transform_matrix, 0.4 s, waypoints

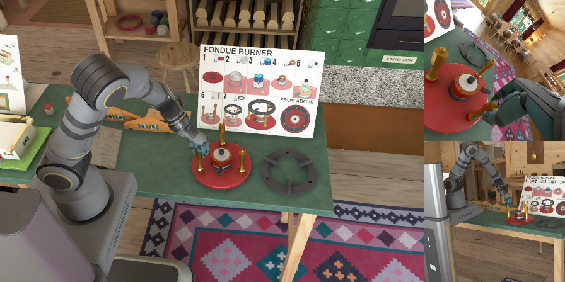R 286 -260 108, 0 0 -100, -42 -91 0, 11, tips 13 22 104, 13 56 105, 5 37 55. Base. Camera -402 -422 936, 66 12 -74, 14 -99 -3
matrix: 0.908 -0.419 0.002 0.286 -0.419 -0.908 -0.003 -0.260 0.003 0.002 -1.000 0.108; gripper: 0.011; thumb: 0.013 0.022 0.104; index: 0.013 0.056 0.105; middle: 0.005 0.037 0.055
base: 0.000 0.000 0.000

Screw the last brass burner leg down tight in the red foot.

matrix: 0.988 -0.156 -0.002 0.285 -0.156 -0.988 -0.003 -0.259 -0.001 0.004 -1.000 0.108; gripper: 0.009; thumb: 0.013 0.025 0.104; index: 0.013 0.052 0.105; middle: 0.005 0.037 0.062
